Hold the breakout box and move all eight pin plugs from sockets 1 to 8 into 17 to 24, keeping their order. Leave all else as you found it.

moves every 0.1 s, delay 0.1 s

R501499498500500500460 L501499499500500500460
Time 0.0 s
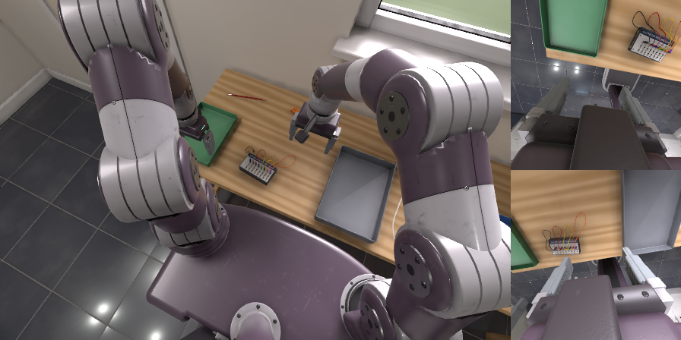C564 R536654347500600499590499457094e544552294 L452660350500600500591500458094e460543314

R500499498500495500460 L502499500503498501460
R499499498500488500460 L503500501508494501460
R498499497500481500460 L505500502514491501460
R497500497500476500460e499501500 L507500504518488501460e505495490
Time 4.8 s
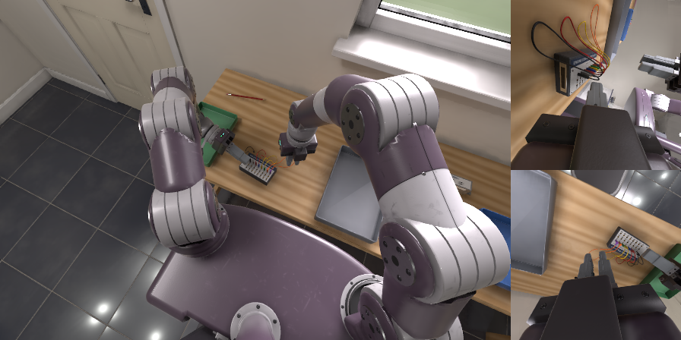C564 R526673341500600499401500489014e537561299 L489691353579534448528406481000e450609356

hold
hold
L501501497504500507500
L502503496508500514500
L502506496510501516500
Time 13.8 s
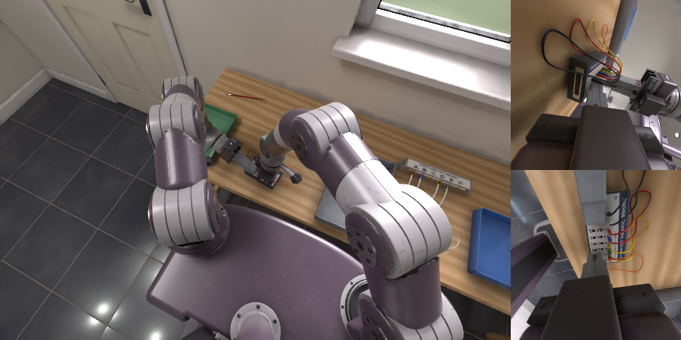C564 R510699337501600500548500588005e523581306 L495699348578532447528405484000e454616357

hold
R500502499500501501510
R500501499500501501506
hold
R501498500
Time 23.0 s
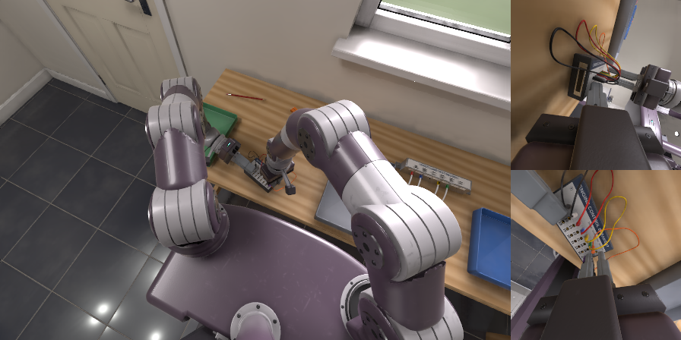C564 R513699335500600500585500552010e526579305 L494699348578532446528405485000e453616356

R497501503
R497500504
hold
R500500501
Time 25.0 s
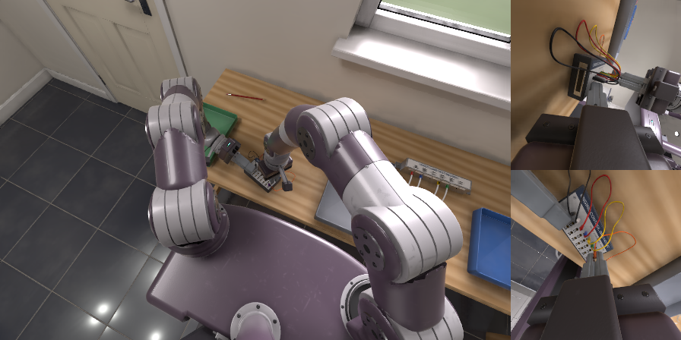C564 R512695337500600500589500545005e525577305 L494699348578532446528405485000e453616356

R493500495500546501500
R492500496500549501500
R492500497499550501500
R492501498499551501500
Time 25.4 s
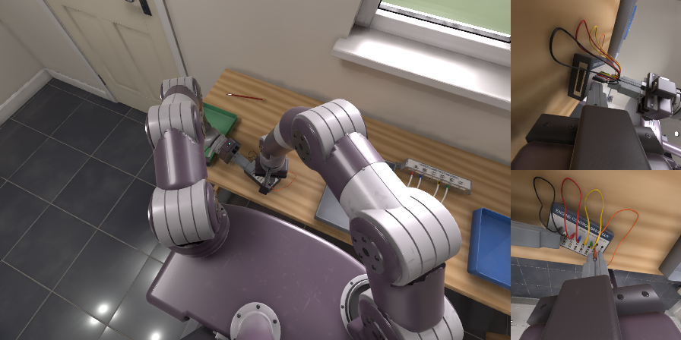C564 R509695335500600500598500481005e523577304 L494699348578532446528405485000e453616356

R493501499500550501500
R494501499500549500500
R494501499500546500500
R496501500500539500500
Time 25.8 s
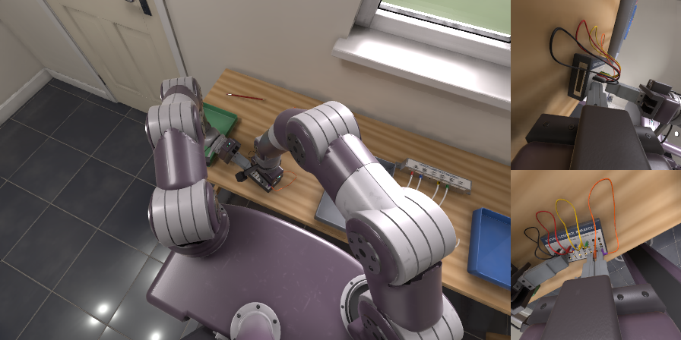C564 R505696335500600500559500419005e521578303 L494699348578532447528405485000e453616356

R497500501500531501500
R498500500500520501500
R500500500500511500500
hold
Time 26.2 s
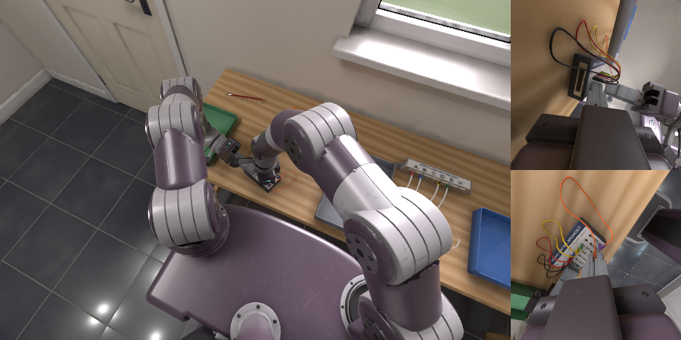C564 R504696335500600500516500401005e520579303 L494699348578532447528405485000e453616356

R500499500501501500500
R500499500
R500500500500500500500
hold
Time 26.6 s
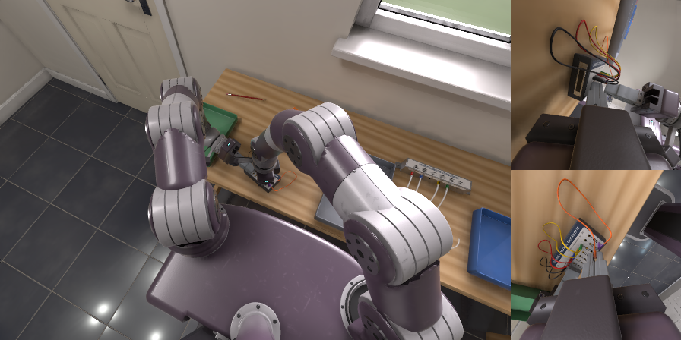C564 R504696335500600501512501401005e520579303 L494699348578532447528405485000e453616356

hold
hold
R501501500
R501502500
R501503500
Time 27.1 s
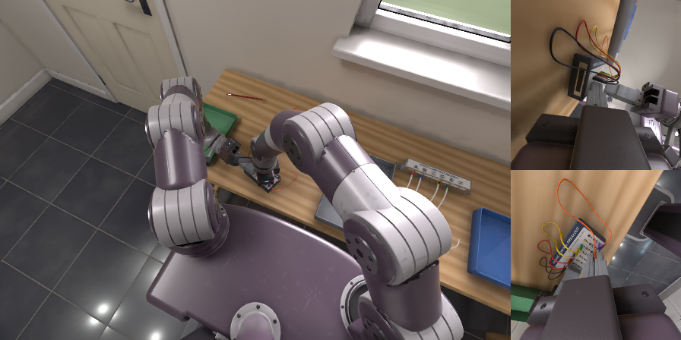C564 R504696335500600500512500401005e520579303 L494699348578532447528405485000e453616356

R501504499
hold
R500502500
hold
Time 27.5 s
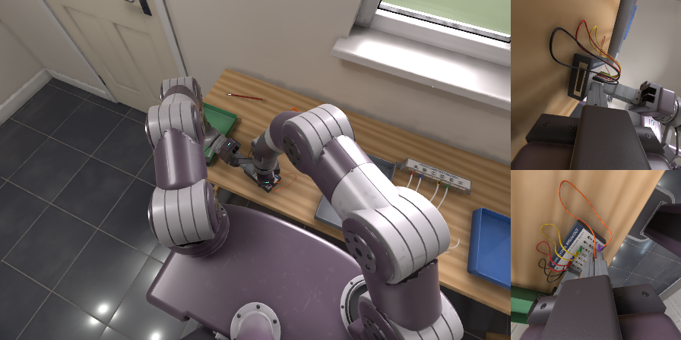C564 R504697335500600500512500401005e520580304 L494699348578532447528405485000e453616356

hold
R500503500
R500505500
R500507500
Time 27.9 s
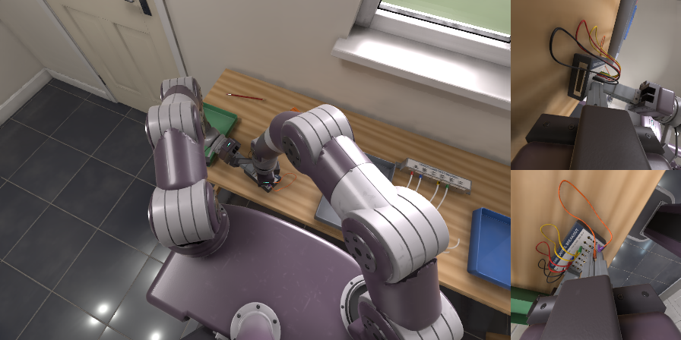C564 R504698335500600500512500401005e520580304 L494699348578532447528405485000e453616357

R500508500
hold
hold
R500502500500500500511
R500501500
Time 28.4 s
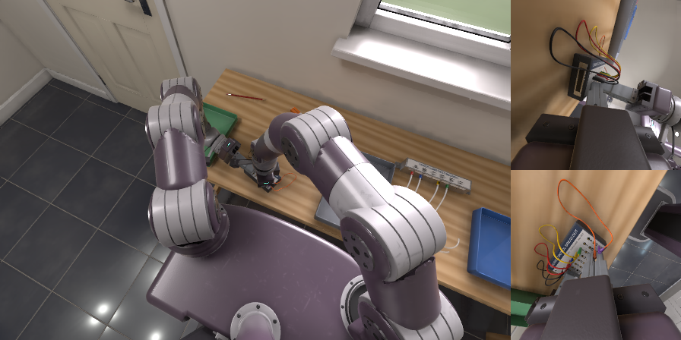C564 R504699335501600500512500401005e519582304 L494699348578532447528405484000e453616357

R500500500500500501500
R500498500
R501494500
R501489499
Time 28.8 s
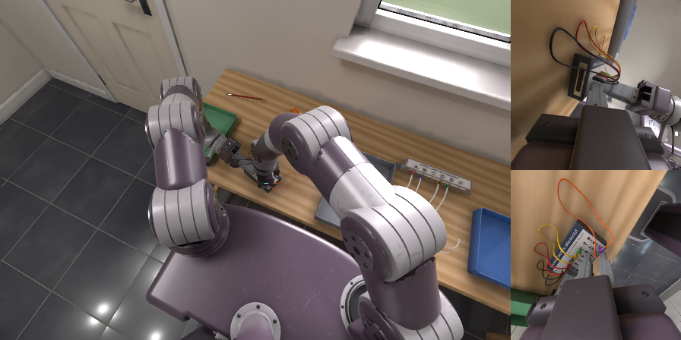C564 R504699335500600500511500401016e520581304 L494699348578532447528405485000e453616356

R500485499
R500483500500498500500
R501488501500488500500
R501493502500475500500
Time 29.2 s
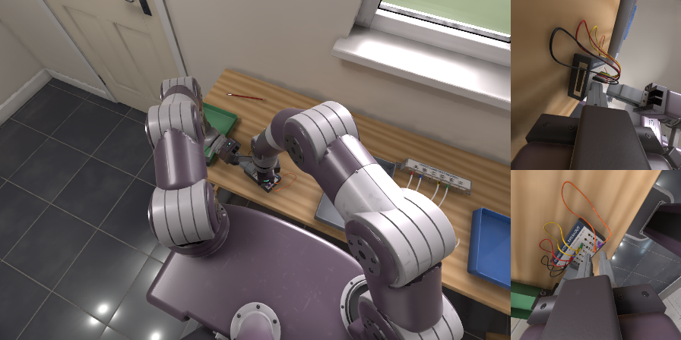C564 R504693335500600500513500401016e520577302 L494699348578532447528405485000e453616356

R502496504500462499500
R503495505500454499500
R503495506500451500500
R503496507500450500500
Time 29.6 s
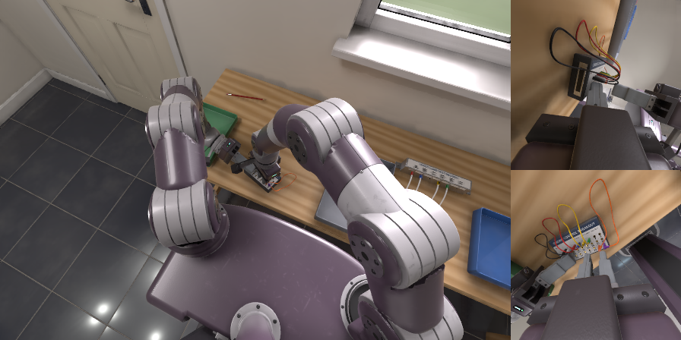C564 R505691336500600500560500420016e521575302 L494699348578532447528405485000e453616356

R503497508500449499500
R504497508500450499500
R504498508500450500500
R503499508500450500500
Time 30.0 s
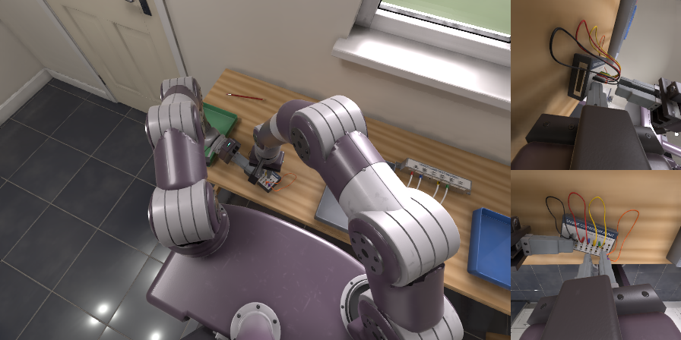C564 R506689340500600500599500483016e523575303 L494699348578532447528405485000e453616356

R502500506500450500500
R502500505500452499500
R502500504501462499500
R502501502500475500500
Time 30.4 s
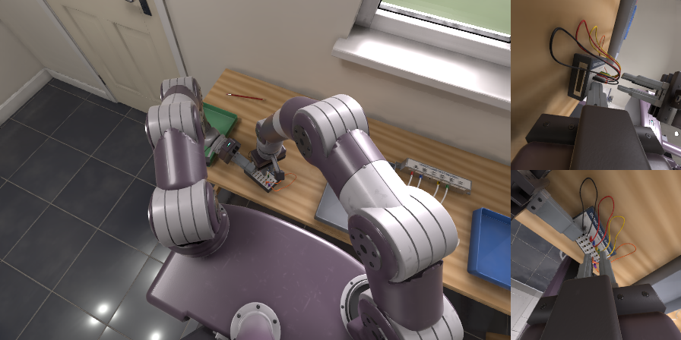C564 R507689343500600500584500555016e524576305 L494699348578532447528405485000e453616356

R501505500500487500500
R501510500
R502514499
R503515498
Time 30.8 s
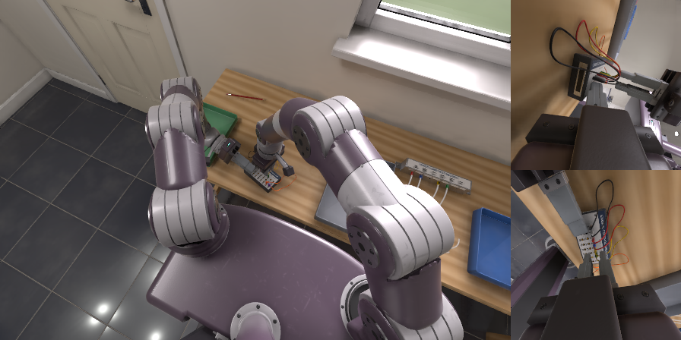C564 R507692343500600500568500573016e524578306 L494699348578532447528405485000e453616356

R502514498
R501512498
R500507499
R500503499
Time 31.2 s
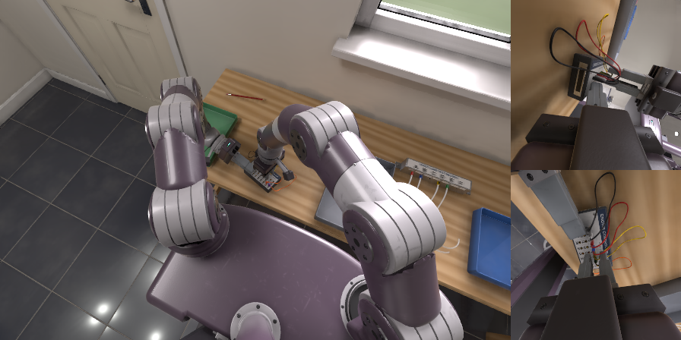C564 R508698343500600500568500573016e523583307 L494699348578532447528405485000e453616356

hold
hold
hold
R500499500500500500484
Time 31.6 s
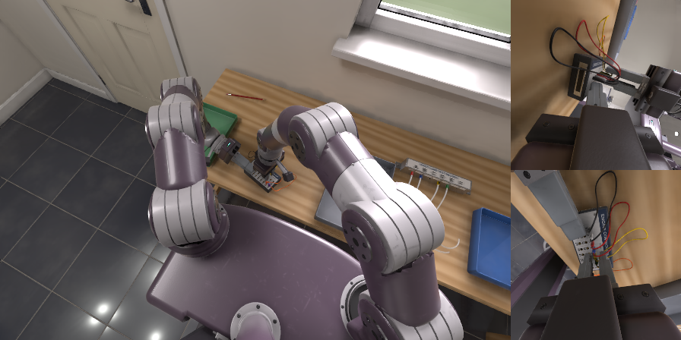C564 R508699343500600500568500573016e523583307 L494699348578532447528405485000e453616356

hold
hold
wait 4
R500496500
R500492500
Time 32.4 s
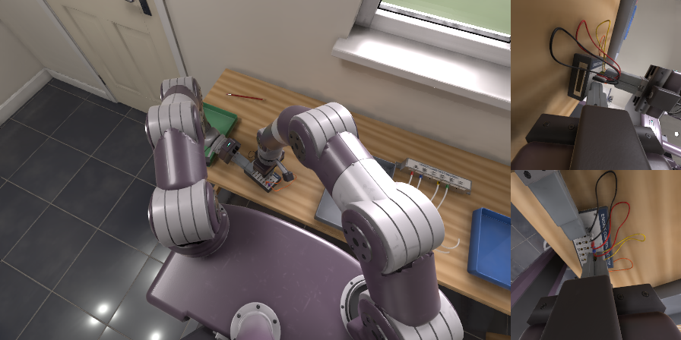C564 R508698342500600500568500573005e523583307 L494699348578532447528405485000e453616356

R500488500
R500488499
R497494496
R494500492
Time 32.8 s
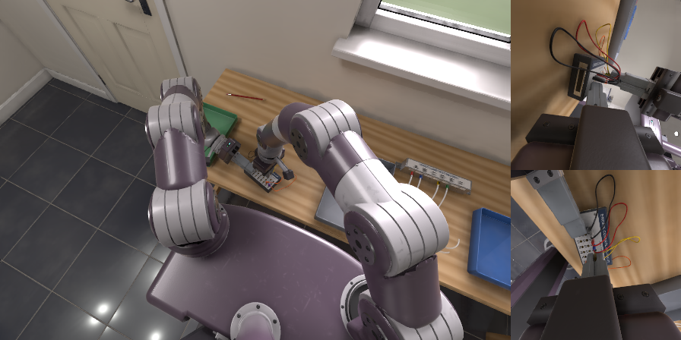C564 R507695343500600500568500573005e523580306 L494699348578532447528405485000e453616356

R492501491
R492501491
R495501493
R498500496
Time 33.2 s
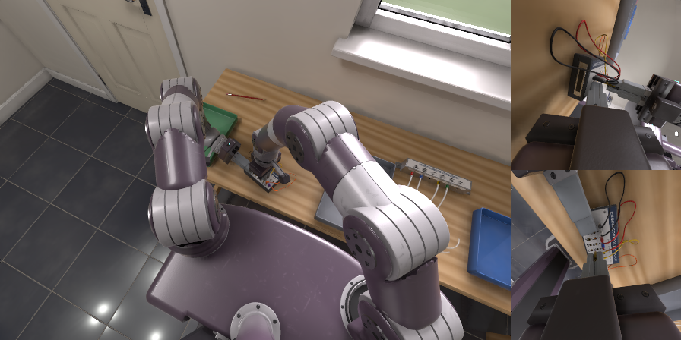C564 R504695339500600500568499573005e521580305 L494699348578532447528405485000e453616356

R499500499
hold
hold
hold
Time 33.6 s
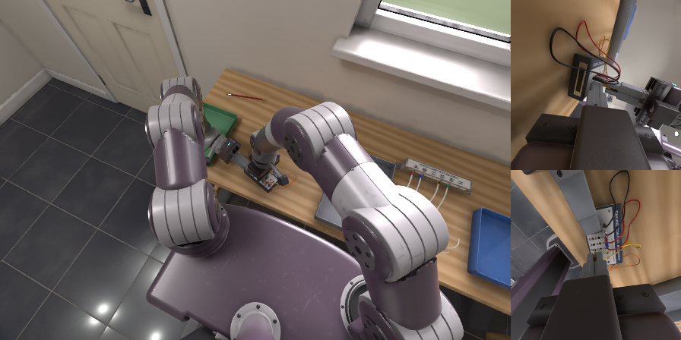C564 R504695338500600500568500573005e520580304 L494699348578532447528405485000e453616356

hold
R501501499
R501503499
R500505499
R500507500
R500510499
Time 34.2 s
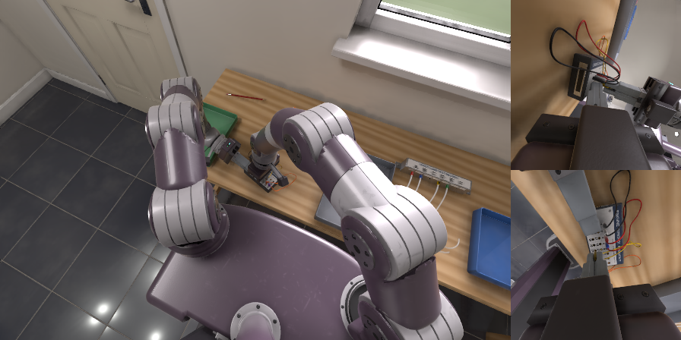C564 R504697338500600500568500573005e520580305 L494699348578532447528405485000e453616356

R500511499
R501511499
hold
hold
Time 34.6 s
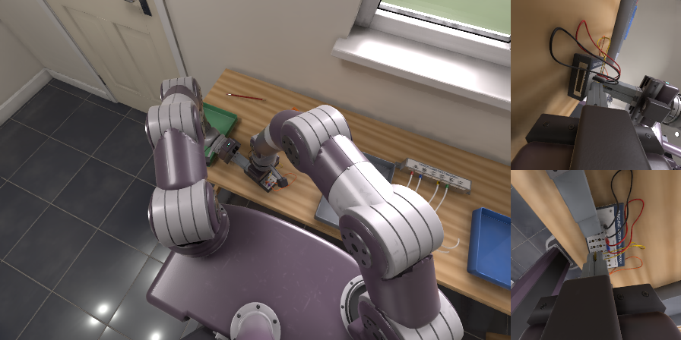C564 R503699338500600500568500573005e520582305 L494699348578532447528405484000e453616357

hold
R501503500500500500511
R500501500
R500500500
R500497500
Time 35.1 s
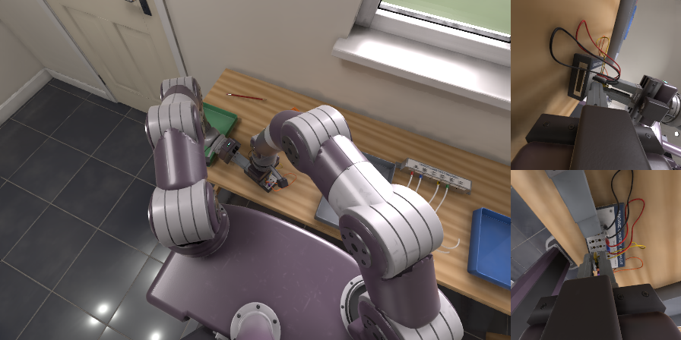C564 R503699338500600500568500573016e520582305 L494698348578531447528405485000e453616356

R501493499
R501489499
R501483500
R500480502
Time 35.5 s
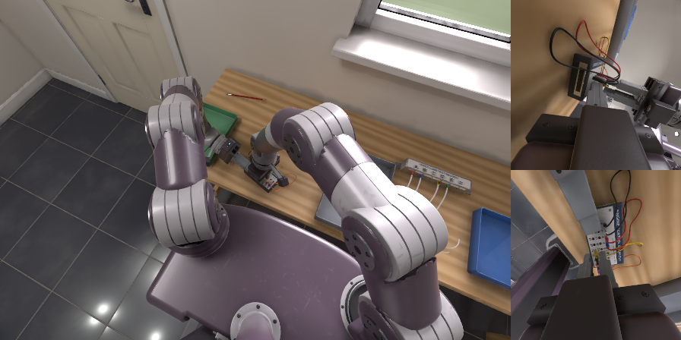C564 R504695338500600500568500573016e520580304 L494699348578532447528405485000e453616356

R499483508
R499490516
R498496521
R498500520
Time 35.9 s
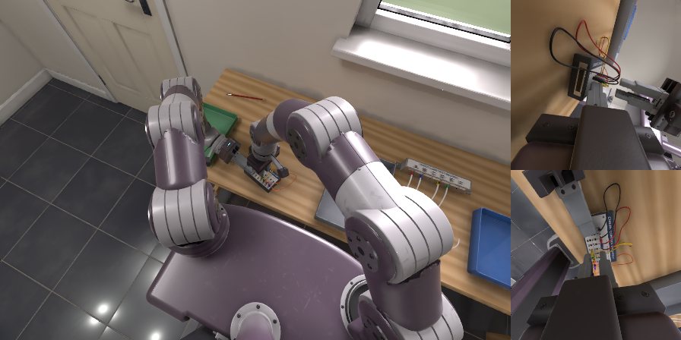C564 R503689343500600500568500573016e521576304 L494699348578532447528405485000e453616356

R500506512
R501511504500500501500
R502514499
R503515498
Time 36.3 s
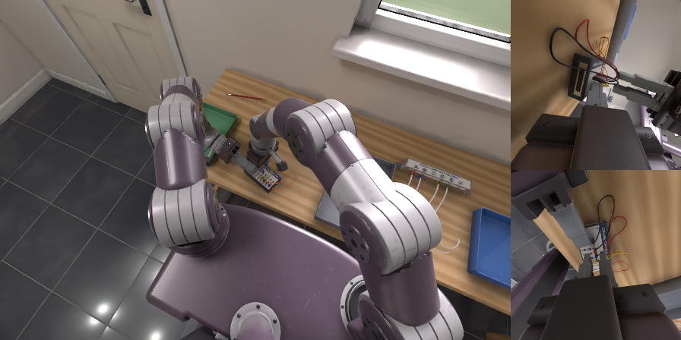C564 R503693347500600500568500573016e522581307 L494699348578532447528405485000e453616356

R502514498
R500512498
R499507499
hold
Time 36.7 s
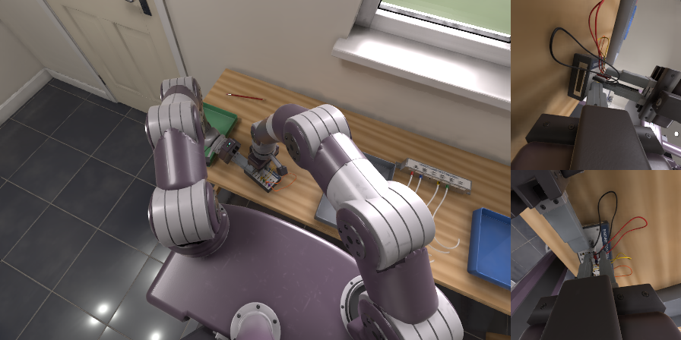C564 R503698347500600500568500573016e521585308 L494699348578532447528405485000e453616356

hold
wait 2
R501500499500500500484
hold
hold
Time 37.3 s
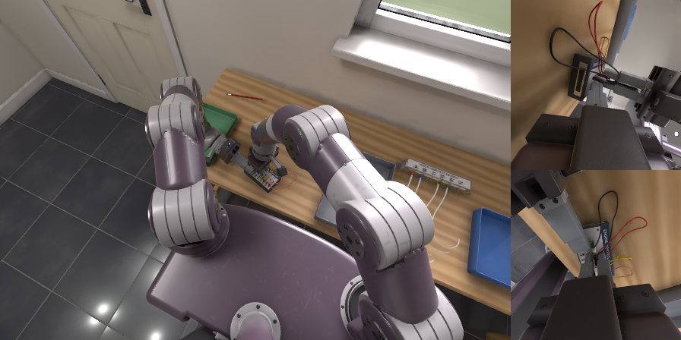C564 R503698346500600500568500573006e521586308 L494699348578532447528405485000e453616356

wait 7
R501497500
R501493500
R500489500
R500488499
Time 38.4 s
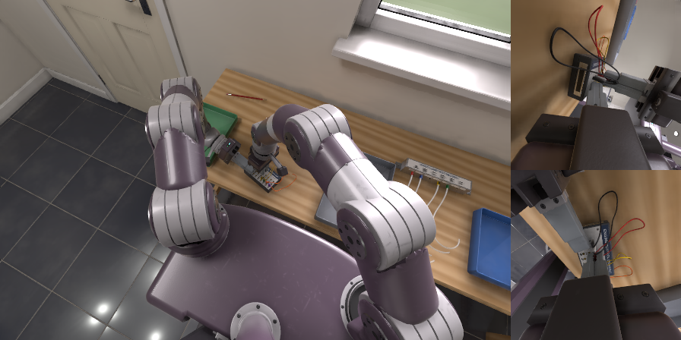C564 R503697346499600500568501573005e522585308 L494698348578531447528405485000e453616356

R497493496
R494499493
R492501491
R492502491
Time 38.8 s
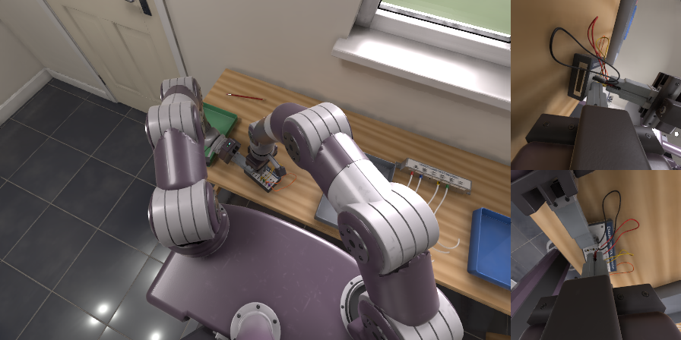C564 R501695345500600500568500573005e521583307 L494699348578532447528405485000e453616356

R494501493
hold
R500500499
R500500499
hold
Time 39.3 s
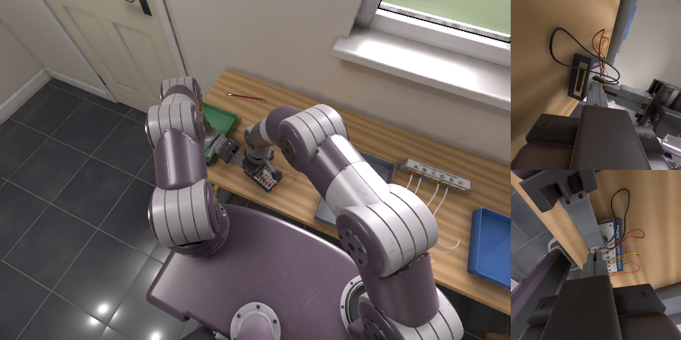C564 R499696342500600500568500573005e519582305 L494699348578532447528405485000e453616356

hold
hold
R501501500
R501503499
R500505499
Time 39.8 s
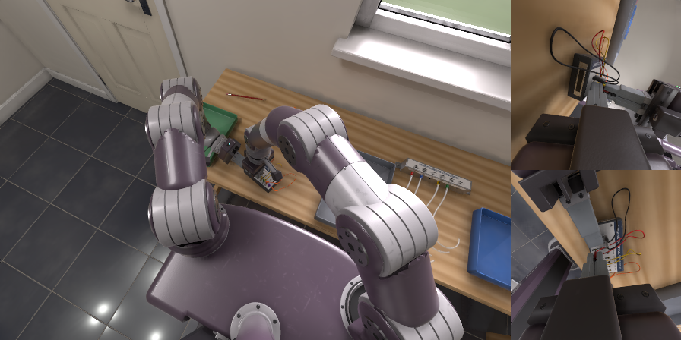C564 R499696342500600500568500573005e519582305 L494699348578532447528405485000e453616356

R500507499
R500510499
R500512499
R500511499
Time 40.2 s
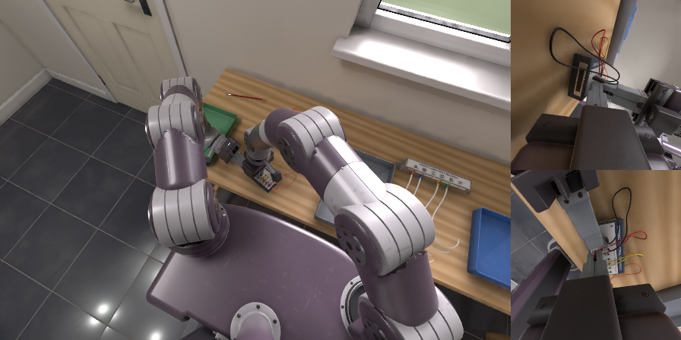C564 R499698342500600500568500573005e518584306 L494699348578532447528405484000e453616357

hold
hold
hold
R501504499500500500511 L500503498
R501501499 L499498499
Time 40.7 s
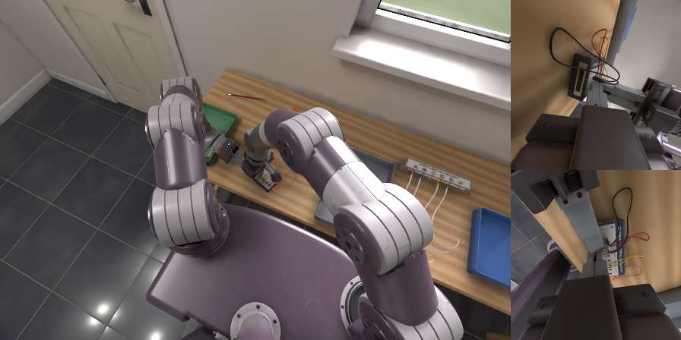C564 R499699342500600500568500573010e518585306 L494699348578532447528405484000e453616357

L497495501
R500496499 L496494504
R500493498 L494497507
R501488498 L493500510
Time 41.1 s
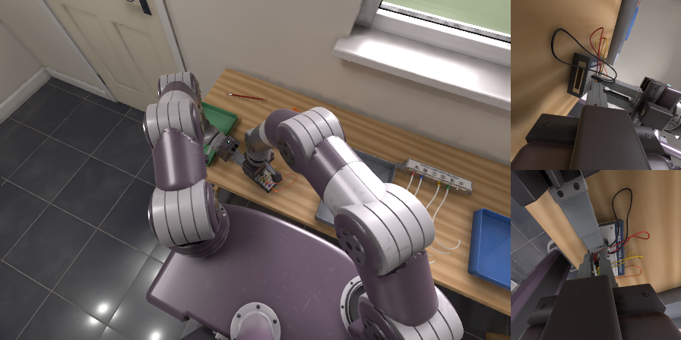C564 R499698341500600500568500573016e519584305 L493697349577534447531406484000e453613356

R501483498 L495503507
R500480500 L499505502
R499484508 L501506497
R499490515 L501506497
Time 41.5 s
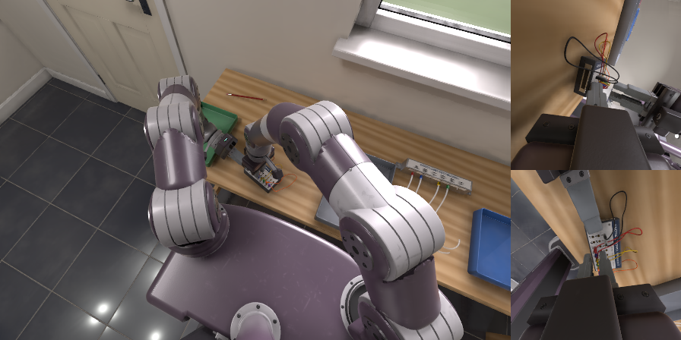C564 R499691342500600501568500573016e519579303 L491698351577534446531406485000e452616356

R499496520 L501507496
R498500520 L502508496
R499506513
R500510504
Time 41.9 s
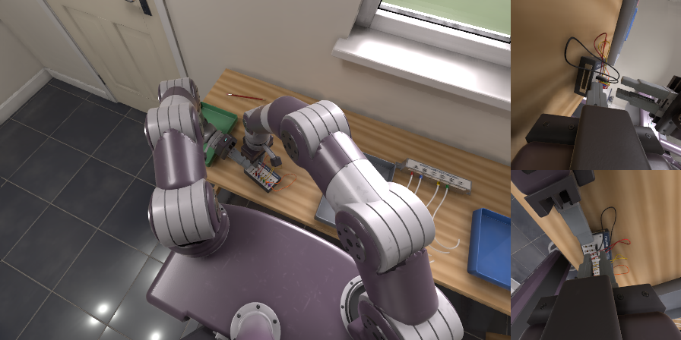C564 R498690351500600500568500573016e520582307 L491699352578533447529405484000e451617356

R502513499
R503515497
R502515497
R501512498
